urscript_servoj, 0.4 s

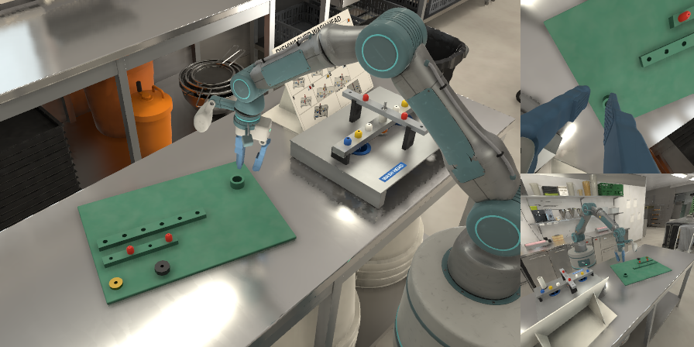R joints -30 40 87 3 48 68, 581 332 144, 6 8 -100, 63 77 10, 29. Torso joints 278. Base. Camera -448 763 1041, 69 -32 -64, -42 -91 1
servoj([-0.5306, 0.7055, 1.5109, 0.0439, 0.8295, 1.1908])
rq_move(173)
set_torso([0.278])
set_base([0.000, 0.000, 0.0000])

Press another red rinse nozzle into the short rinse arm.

servoj([-0.6853, 0.8123, 1.3827, -0.0020, 0.8363, 1.5925])
set_base([0.000, 0.000, -0.0001])
